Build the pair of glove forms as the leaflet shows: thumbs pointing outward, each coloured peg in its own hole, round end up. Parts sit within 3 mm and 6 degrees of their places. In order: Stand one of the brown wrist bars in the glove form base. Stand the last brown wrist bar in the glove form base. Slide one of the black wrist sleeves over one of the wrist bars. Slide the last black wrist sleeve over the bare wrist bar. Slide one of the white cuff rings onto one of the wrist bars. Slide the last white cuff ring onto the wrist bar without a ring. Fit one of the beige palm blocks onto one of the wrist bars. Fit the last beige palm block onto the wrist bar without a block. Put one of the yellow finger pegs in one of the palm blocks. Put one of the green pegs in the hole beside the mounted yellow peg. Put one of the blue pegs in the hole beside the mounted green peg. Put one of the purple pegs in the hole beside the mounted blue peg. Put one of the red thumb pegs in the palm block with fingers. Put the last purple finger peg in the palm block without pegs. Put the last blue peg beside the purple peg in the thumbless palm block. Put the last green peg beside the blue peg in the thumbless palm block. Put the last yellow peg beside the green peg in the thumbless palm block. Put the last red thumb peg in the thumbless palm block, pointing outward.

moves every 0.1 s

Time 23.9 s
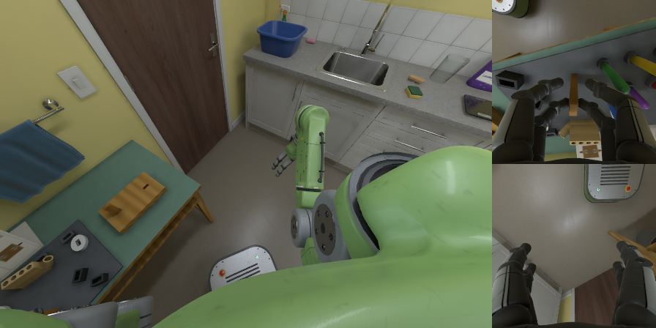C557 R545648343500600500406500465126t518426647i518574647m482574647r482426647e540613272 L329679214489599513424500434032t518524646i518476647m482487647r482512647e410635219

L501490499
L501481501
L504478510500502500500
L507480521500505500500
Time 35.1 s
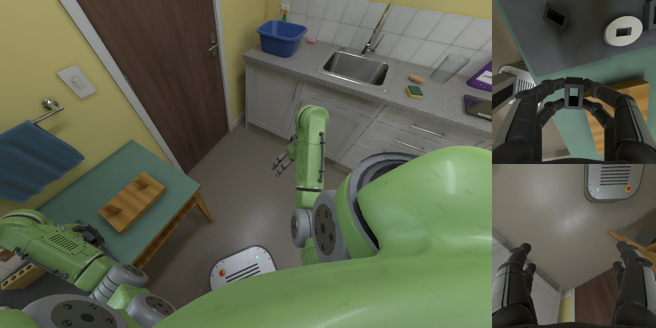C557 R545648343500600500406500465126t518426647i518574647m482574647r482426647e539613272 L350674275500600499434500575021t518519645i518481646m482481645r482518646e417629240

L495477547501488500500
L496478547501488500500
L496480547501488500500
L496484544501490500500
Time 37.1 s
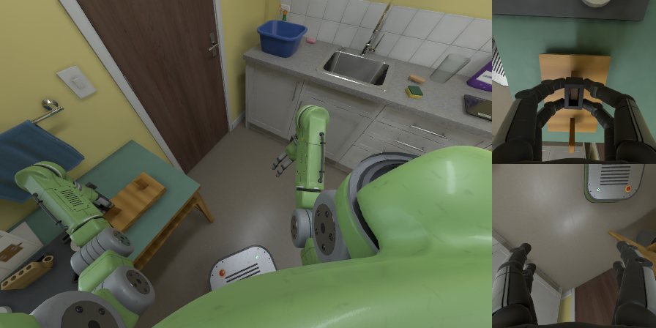C557 R546648343500600500406500465126t518426647i518574647m482574647r482426647e539613271 L347672307500600500416500554021t518519645i518481646m482481645r482518646e405622259

L500520499
L500520499
L501520499
L501520499
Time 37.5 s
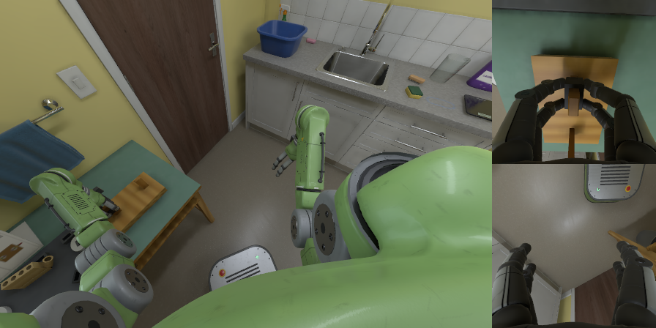C557 R546648343500600500406500465126t518426647i518574647m482574647r482426647e540613271 L347680307500600500416500554021t518519645i518481646m482481645r482518646e406625258

L501520499
L501518499
L501511499
hold
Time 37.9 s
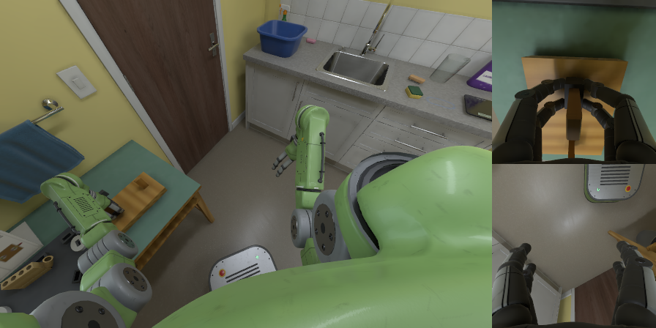C557 R546648343500600500406500465126t518426647i518574647m482574647r482426647e540613271 L347687307500600500416500554021t518519645i518481645m482481645r482518646e406626258

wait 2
Lt500488496i500518493m500518493r500482493
Lt500499500i500501500m500501500r500499500
Lt500501500i500499500m500499500r500501500
Lt500501500i500499500m500499500r500501500
Lt500502500i500499500m500499500r500501500
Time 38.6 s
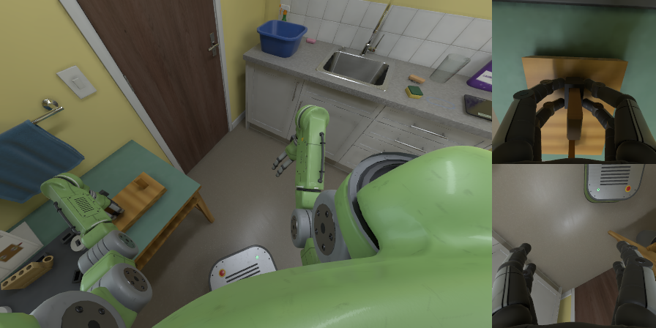C557 R546648343500600500406500465126t518426647i518574647m482574647r482426647e539613271 L347687307500600500416500554027t518522646i518479646m482478646r482521646e406627258

Lt500502500i500498500m500498500r500502500
Lt500507500i500493500m500493500r500508500
Li500493500
hold
hold
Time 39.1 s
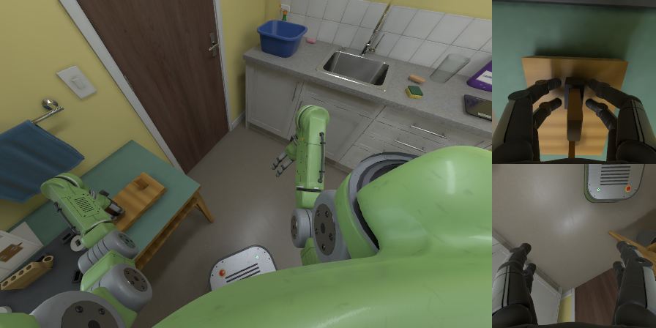C557 R546648343500600500406500465126t518426647i518574647m482574647r482426647e540613271 L347688307500600500416500554040t518528646i518472646m482472646r482528646e406627258

Lt500501501m500499501
hold
L500494500
L500485500
L501474499
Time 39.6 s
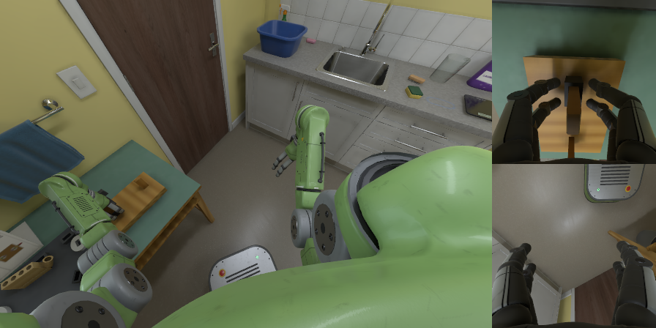C557 R546648343500600500406500465126t518426647i518574647m482574647r482426647e540613271 L347685307500600500416500554042t518529647i518471646m482471647r482529646e406626258

L501463499
L500463498
L499473496499499499500
L494486488499496499500
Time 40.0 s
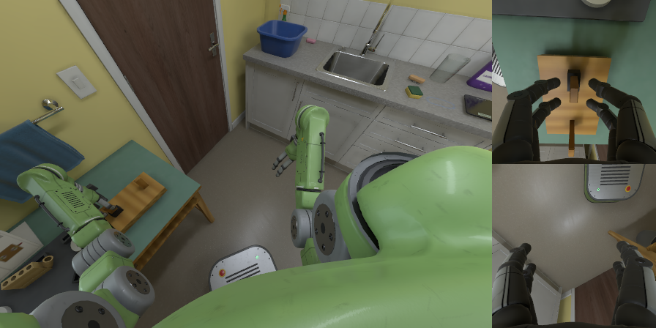C557 R546648343500600500406500465126t518426647i518574647m482574647r482426647e539613271 L346672307499600500416499554042t518529647i518471646m482471647r482529646e405623258

L488496475500491500500
L484503464500487500500
L482508457500484500500
L483509455500482500500
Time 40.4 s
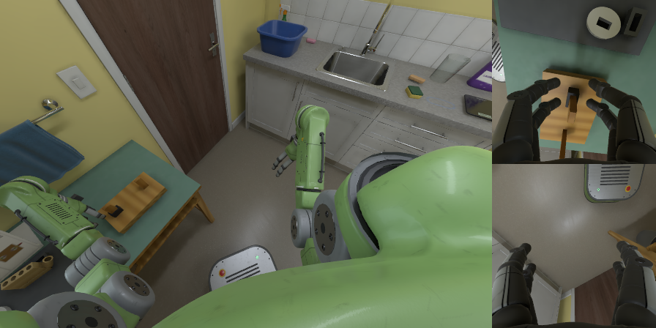C557 R546648343500600500406500465126t518426647i518574647m482574647r482426647e540613271 L340672293500600500407500538042t518529647i518471646m482471647r482529646e404624252

L487509455500481500500
L489508456499481500500
L491509457499481500500
L493509456500481500500
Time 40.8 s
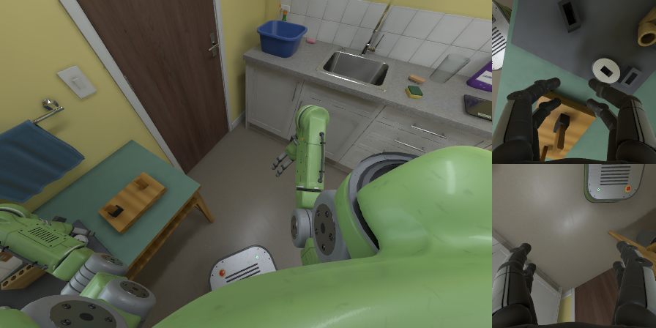C557 R546648343500600500406500465126t518426647i518574647m482574647r482426647e540613272 L335676277500600500401500514042t518529647i518471646m482471647r482529646e404628244

L495510455500481500500
L497511453499482501500
L499512453499483501500
L502512459499486500500
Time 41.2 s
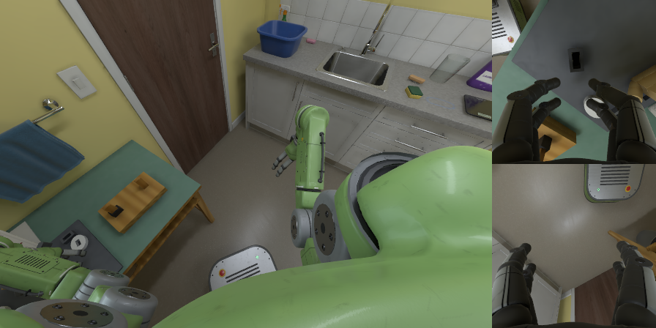C557 R546648343500600500406500465126t518426647i518574647m482574647r482426647e540613272 L332681255500600500401500483042t518529647i518471646m482471647r482529646e406631235

L502510470500491500500
L502507482500495500500
hold
L501500498
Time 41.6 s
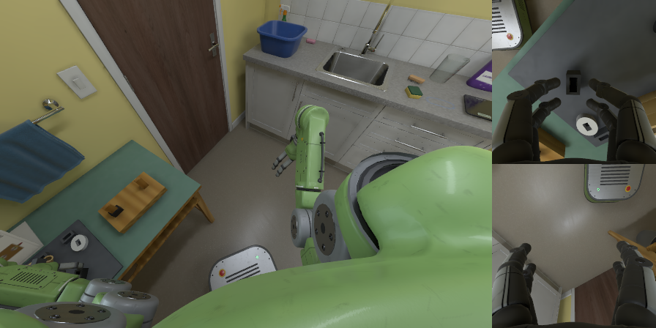C557 R545648343500600500406500465126t518426647i518574647m482574647r482426647e540613272 L333685246500600500403500474042t518529647i518471646m482471647r482529646e408633232

hold
hold
L502504499
L502511499
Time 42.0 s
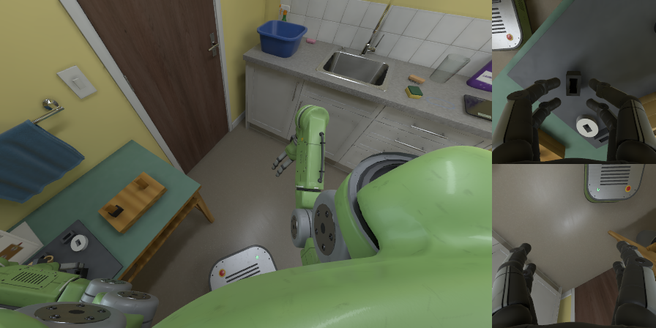C557 R546648343500600500406500465126t518426647i518574647m482574647r482426647e540613272 L333685246500600500403500474042t518529647i518471646m482471647r482529646e408633232

L501515499
L500516499
L501515499
L502513499
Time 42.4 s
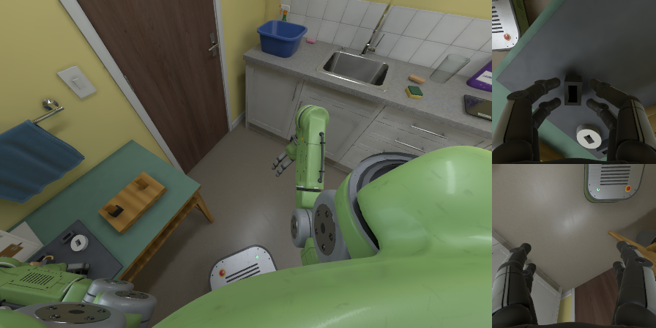C557 R546648343500600500406500465126t518426647i518574647m482574647r482426647e540613272 L333693246500600500403500474042t518529647i518471646m482471647r482529646e408635232

L502507500
hold
hold
L501499499
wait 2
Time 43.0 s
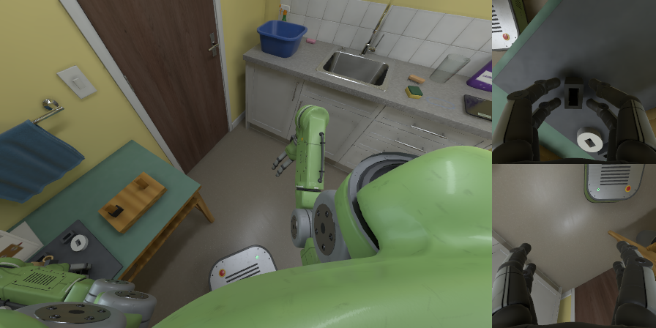C557 R546648343500600500406500465126t518426647i518574647m482574647r482426647e540613272 L333694246500600500403500474042t518529647i518471646m482471647r482529646e409635232

Lt500494500i500505501m500506500r500495501
Lt500488500i500510501m500512500r500490501
Lt500496499i500505499m500506499r500495499
Lt500488496i500518494m500518494r500482494
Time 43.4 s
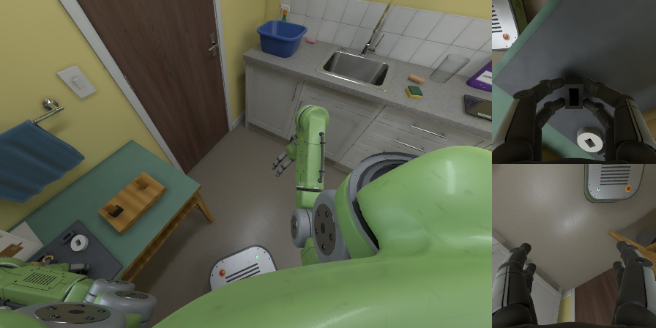C557 R546648343500600500406500465126t518426647i518574647m482574647r482426647e540613272 L333695246500600500403500474027t518521646i518479646m482479646r482522646e409635232

Lt500497500i500505500m500504500r500495500
Lt500492498i500511497m500512497r500488497
Lt500482493i500524490m500525489r500475489
Lt500475488i500534482m500535481r500465482
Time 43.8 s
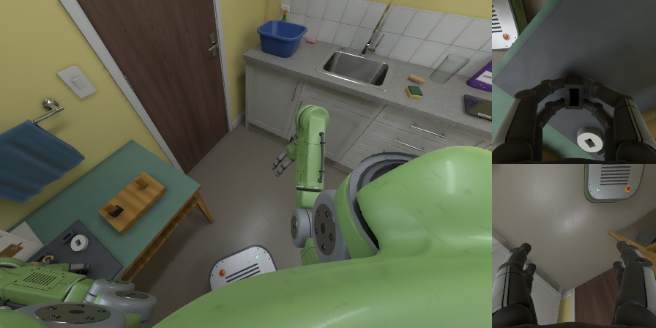C557 R546648343500600500406500465126t518426647i518574647m482574647r482426647e540613272 L333695246500600500403500474022t518519646i518481646m482481646r482520646e409635232

Lt500478490i500532484m500532483r500468484
Li500531485m500531484r500469485
L501494500
L501485500
L502474502499501500500
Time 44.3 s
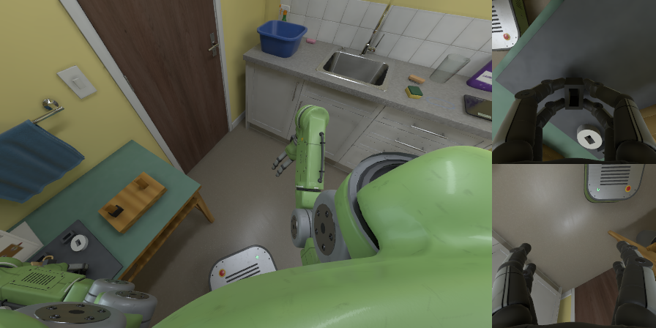C557 R546648343500600500406500465126t518426647i518574647m482574647r482426647e540613272 L333692246500600500403500474022t518519646i518481646m482482646r482519646e409635232

L503463506
L505458513500503500500
L509460521500505500500
L512465531500507500500
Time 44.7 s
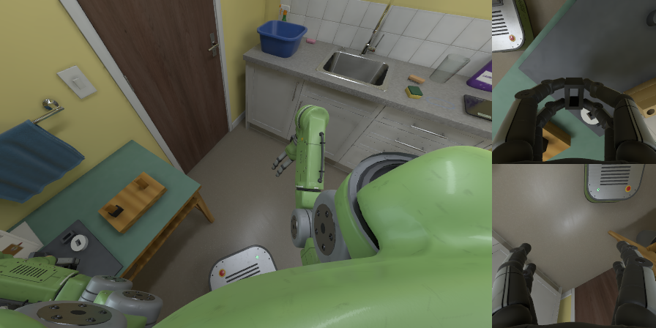C557 R546648343500600500406500465126t518426647i518574647m482574647r482426647e540613272 L335676251499600499402499478022t518519646i518481646m482482646r482519646e409631234

L515470540500509499500
L517476546500511499500
L519482548500512499500
L520486549500513499500
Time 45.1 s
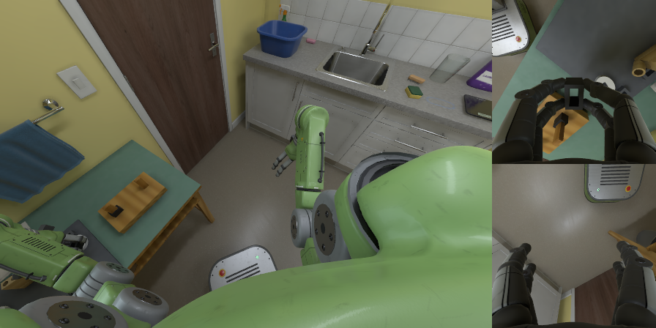C557 R545648343500600500406500465126t518426647i518574647m482574647r482426647e539613272 L341666267499600499400499491021t518519646i518481646m482482646r482519646e410627241

L520490550501514499500
L519493551501515500500
L519496551501515500500
L520497551501515500500
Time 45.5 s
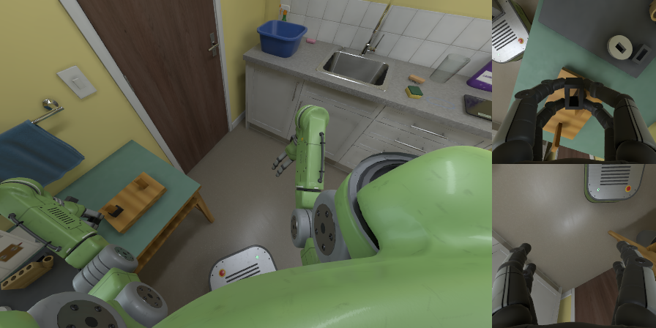C557 R546648343500600500406500465126t518426647i518574647m482574647r482426647e539613272 L350663292500600499401500515021t518519646i518481646m482482646r482519646e410624250

L520498550501515500500
L520498550501515500500
L520498550501514500500
Re500501501 L519498551501513500500e500484528
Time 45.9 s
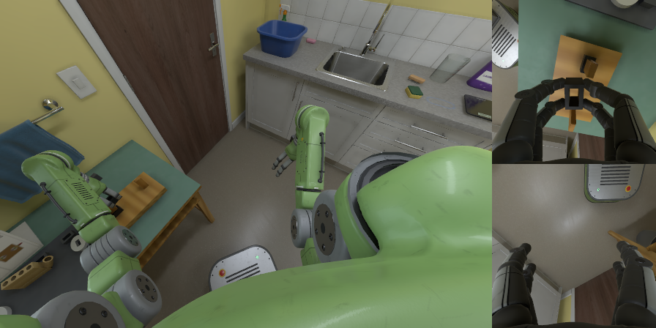C557 R546648343500600500406500465126t518426647i518574647m482574647r482426647e539613271 L358662314500600499407500536021t518519646i518481646m482482646r482519646e411621261

L519499550501513500500
L518499547501512500500
L517500542501510500500
L512501533501507500500
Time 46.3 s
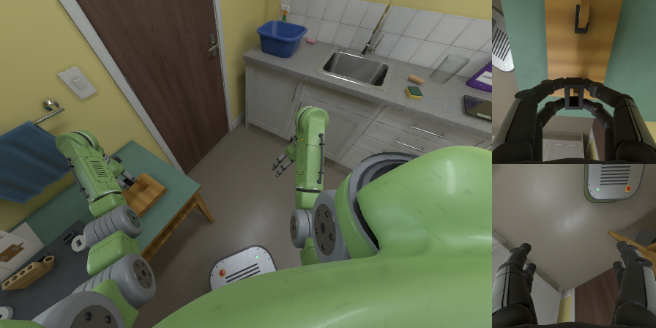C557 R545649343500600500406500465126t518426647i518574647m482574647r482426647e539615271 L365664332500600499414501551021t518519646i518481646m482482646r482519646e411615273

L507505519
L503505507502501501500
L501502501
L501500499501500500500
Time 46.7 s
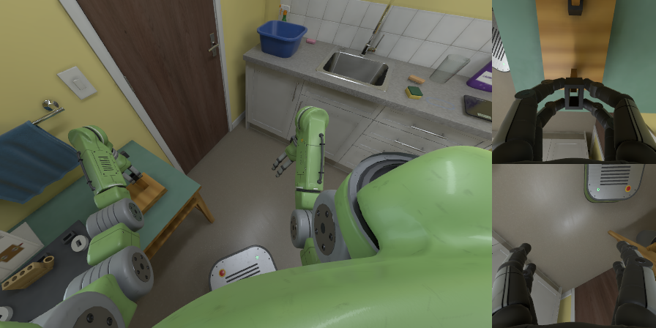C557 R546649343500600500406500465126t518426647i518574647m482574647r482426647e539614271 L368666340500600500416500555021t518519646i518481646m482482646r482519646e411614276

hold
hold
hold
hold
L499499498
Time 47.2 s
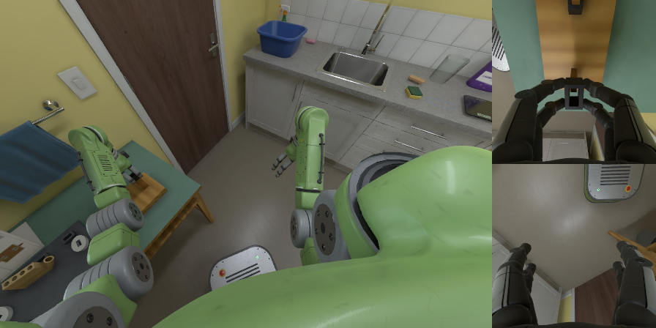C557 R546649343500600500406500465126t518426647i518574647m482574647r482426647e539614271 L368666340500600500416500555021t518519646i518481646m482482646r482519646e411614276

hold
hold
hold
L501502498500501500500
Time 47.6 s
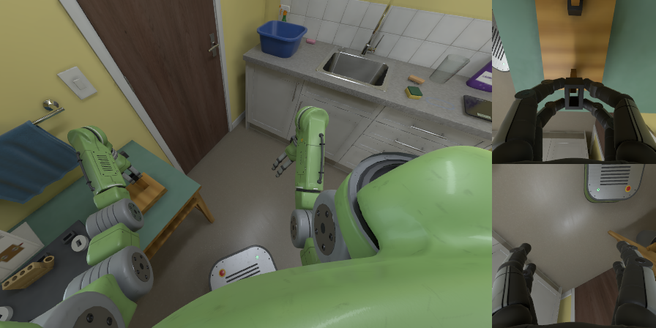C557 R546649343500600500406500465126t518426647i518574647m482574647r482426647e539614271 L368666340500600500416500555021t518519646i518481646m482482646r482519646e411614276

L502504498500502500500
L502505498
L501506499
L500507499
